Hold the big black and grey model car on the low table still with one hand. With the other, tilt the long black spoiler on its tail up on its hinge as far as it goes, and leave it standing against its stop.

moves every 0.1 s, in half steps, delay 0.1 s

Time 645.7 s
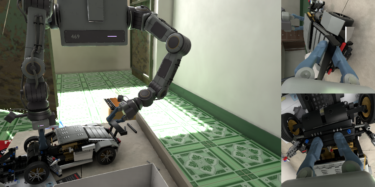C517 R422594408499600499454500589024e423481429 L470591449420542458538591519003e542516479

L500504500516500471500
L500504500520500462500
L500504500521500458500
L502504500523502456500
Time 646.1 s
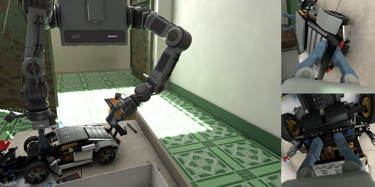C517 R422594408498600499454500589024e423481429 L470592449428558462551581527003e541510475

L502504500523502456500
L501504502523502456500
L501504502521502456500
L501504502523502456500
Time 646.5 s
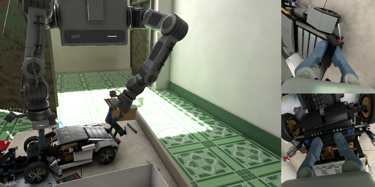C517 R422594408498600499454500589024e423481429 L470592449442576469567565535003e535499468

L501504502523502456500
L501504502523502456500
L501504502520502460500
L502502500518500463500
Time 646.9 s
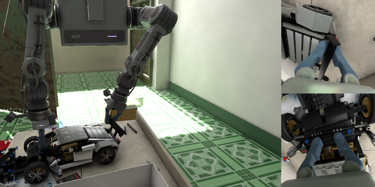C517 R422594408498600499454500589024e423481429 L470593449466592482581539543003e523491462

L502502500516500469500
L502502500513500474500
hold
hold
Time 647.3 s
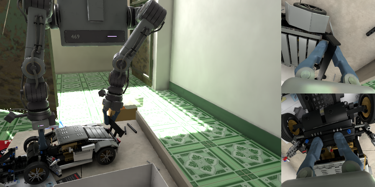C517 R422594408498600499454500589024e423481429 L470593449480597489586522545003e513488459

L501500502504500493500
hold
hold
hold
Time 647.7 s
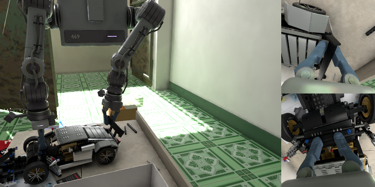C517 R422594408498600499454500589024e423481429 L470593449481598490587521545003e512488459

hold
hold
L502502500503500495524
hold
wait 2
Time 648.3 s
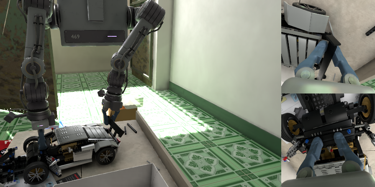C517 R422594408498600499454500589024e423481429 L470593449482598490586521546005e512488459

hold
hold
hold
hold
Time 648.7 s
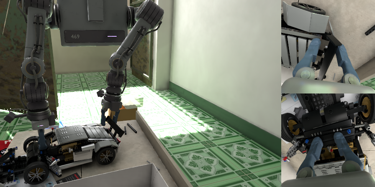C517 R422594408498600499454500589024e423481429 L470593449483598491587519546030e510488459

R503506503 L505492503
R503504503 L511480507
R503490503 L518460511
R503470503 L525442515e535448509
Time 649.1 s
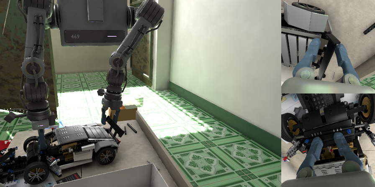C517 R422594408498600499454500589023e423481429 L471592449484598491587519546030e511487459

R502440500 L532426518500502500520
R500412498 L535416517
R499396498500500500526 L535414517
R500390500 L533420517
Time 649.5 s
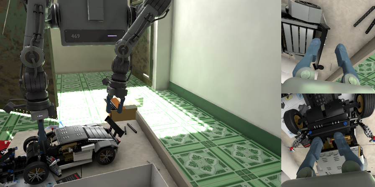C517 R422584408499600498454501589023e424473430 L476579452484598491587519545032e517476461

R500402502 L529434518
R500422502 L521450514
R500450502 L513468507
R500472500
